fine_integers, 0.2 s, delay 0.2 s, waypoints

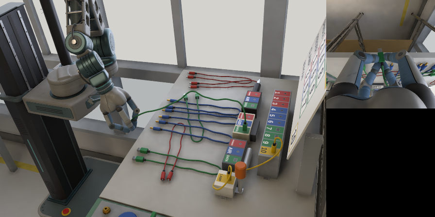R 413 -128 898, 39 0 -92, 65 71 27, 5, tips 0 -15 155, 21 0 158, 0 8 155, -8 0 155. Base. Camera 953 -899 1634, -37 72 -59, 92 38 -12
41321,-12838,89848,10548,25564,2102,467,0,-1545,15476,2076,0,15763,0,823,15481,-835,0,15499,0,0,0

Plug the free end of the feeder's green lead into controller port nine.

46788,-12871,92912,9951,24139,2839,5,0,733,14065,-2008,0,12812,0,-2597,12608,2519,0,12651,27,-1,-4
